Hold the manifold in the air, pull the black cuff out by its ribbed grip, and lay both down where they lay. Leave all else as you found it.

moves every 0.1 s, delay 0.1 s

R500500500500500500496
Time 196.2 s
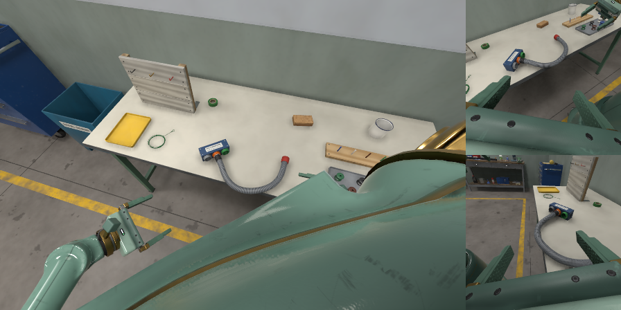C558 R560665318414532540532472591110e615576292 L446648291562549561554529421110e408600188

R494500504499502500500 L500501503499500500500
R484501511497505499493 L501502507498501500500
R471501520495509498500 L501504512497502500500
R460502528492512498493 L501506517495503499500
R453502532491515498500 L502507520495503499500
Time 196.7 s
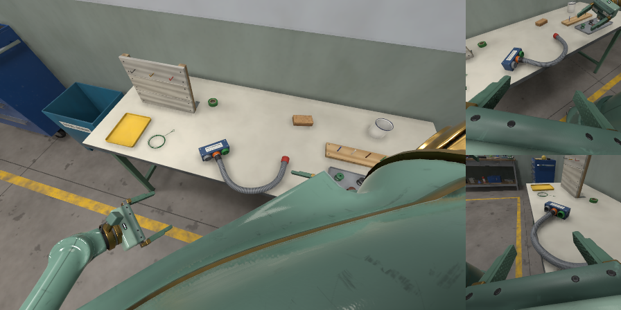C558 R551666324419535546540476589092e614576293 L446650294564551558553527419110e408601192

R451503533491515497492 L502508521494503499497
R452503532491515497500 L502507521494503499500
R453502532490515497493 L502507520494503499500
R453503531490516497500e475527499 L502507520495503500500
R452503530491515498492e468525510 L502507520495503500500
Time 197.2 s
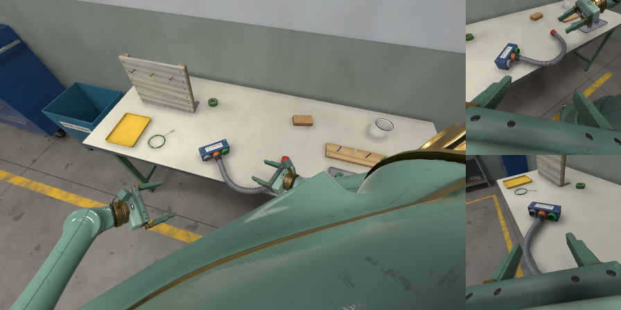C558 R525667342435547560563488577077e607585293 L447654305568555548548516414107e408603208

R452504530490515498500 L502507521494503500500
R453505531490516497493 L502508521494503499500
R454506531490516496500 L502508521494503499497
R454507530490515496495 L502508520494502500500
R458507528491514497500 L502506518495502500500
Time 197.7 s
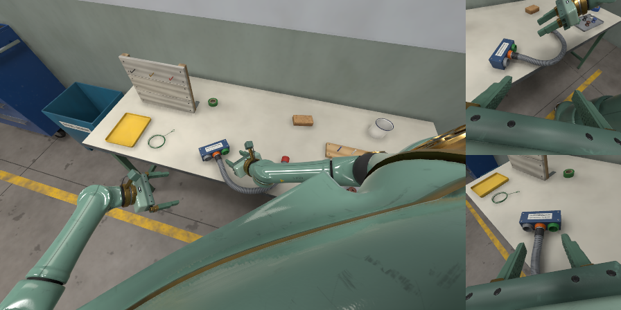C558 R500670359455560566582497558057e585597302 L448658316572558539543506410104e411602225

R464508524492512498497 L502505515496502500500
R473509518494510498500 L501504513497502500500
R483510513496507498500 L501503510497502500500
R491508508497504499500 L500501505
L500500502
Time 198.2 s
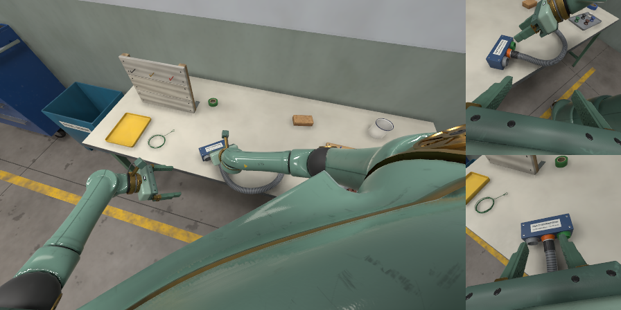C558 R484675370470569565591500542054e558601308 L449660324574560532540500408104e415598240

R500499500500501500500
hold
hold
hold
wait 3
Re503501504 Le498505497
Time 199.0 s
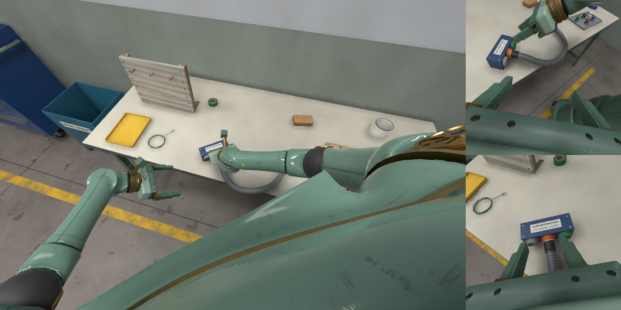C558 R484675370471569566591500541054e558601308 L449660324573560532540500408104e415598241

hold
Re505505504 Le495508495
Re505506503 L500498500e494508495
Re506507504 Le494510495
Re506507504 Le494509496
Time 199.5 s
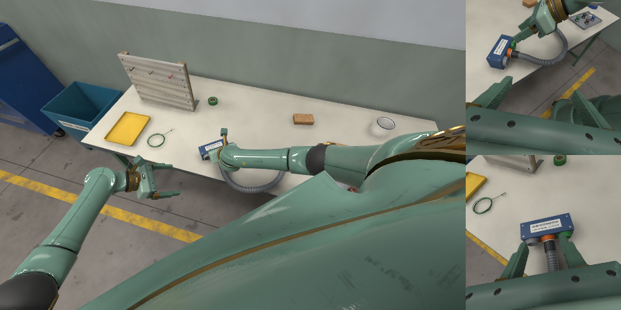C558 R484672370471569566591500541054e560599310 L449657324573560532540500408104e414598239

Re506508504 Le494510496
Re506509504 Le493511496
Re507509505 Le493512496
R500499500e507510506 Le493513496
Re507511506 L500499500e492513496
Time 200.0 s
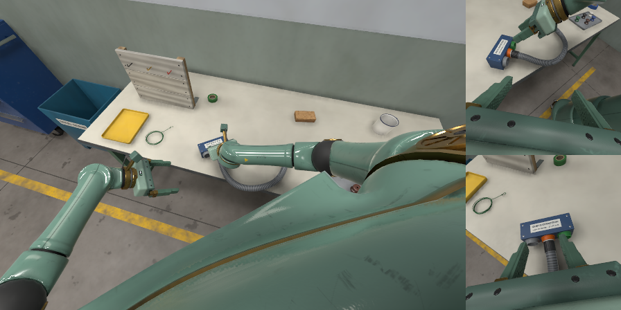C558 R484666369471569566591500541054e563597312 L449651323573560532540500408104e411597236

Re507512506 Le492514497
Re507512506 L500499500e491514497
Re507512507 Le491515497
Re506513507 Le491515497
Re506514507 Le491516498
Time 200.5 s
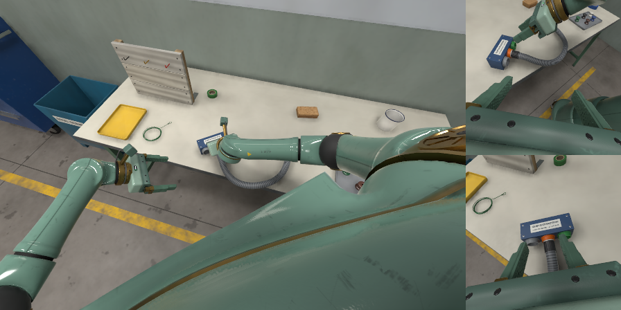C558 R485656369471569566591500541054e567594315 L450642323573560532540500408104e406596234

Re506514507 Le491516499
Re506514508 L500499500e490516499
Re505514508 Le490516500
R500499500e505514508 Le490516500
Re504514508 Le491516500
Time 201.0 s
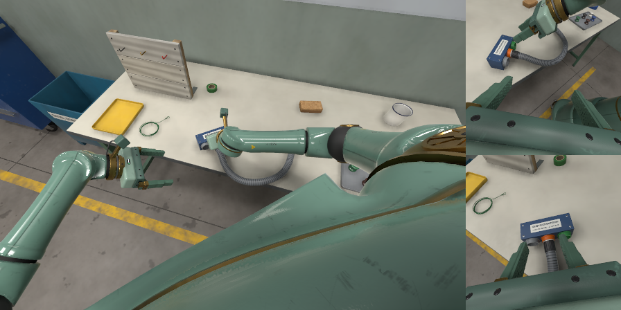C558 R485645368471569566591500541054e571591317 L450630322573560532540500408104e402593232

Re504514508 Le491516501
Re503514508 Le491515501
Re503514508 L501499500e491514502
Re503514508 Le491514502
Re502514508 Le491514503
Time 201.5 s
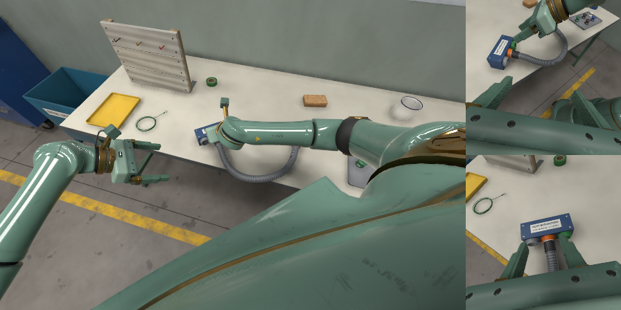C558 R486632366470569566591500541054e574587321 L451618320573560532540500408104e397590232

Re502514509 Le491515503
Re501514509 Le491515503
Re501513509 Le491514504
Re501513509 Le491513504
Re500513509 Le492514504
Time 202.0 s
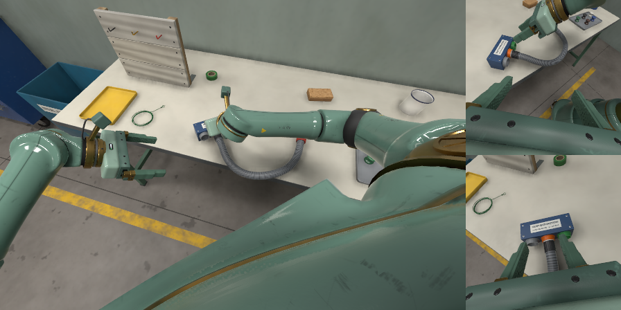C558 R487622364470569566591500541054e576583322 L452607318573561532540500408104e394586231

R500500501e500513509 Le492514505
Re500514509 Le491513505
Re499516508 Le491513506
Re498517507 Le492513506
Re498516507 Le492513506
